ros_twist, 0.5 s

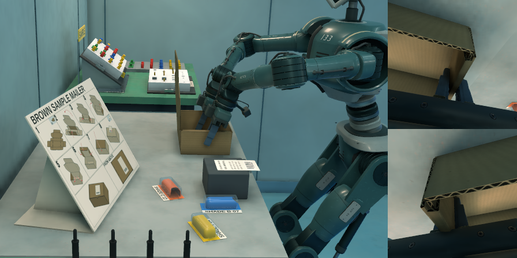R 502 -117 819, 36 0 -93, -2 100 0, 9. L 490 126 848, 37 0 -93, -5 100 -2, 12. Base. Camera 641 1765 1398, -6 -95 -30, -100 5 4

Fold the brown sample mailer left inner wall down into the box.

right_twist: {linear: {x: 0.000, y: 0.000, z: 0.000}, angular: {x: 0.00, y: 0.00, z: 0.00}}
right_gripper: {position: 0.000}
left_twist: {linear: {x: -0.001, y: -0.001, z: -0.002}, angular: {x: 0.01, y: -0.01, z: 0.01}}
left_gripper: {position: 0.008}
cmd_vel: {linear: {x: 0.000, y: 0.000}, angular: {z: 0.000}}
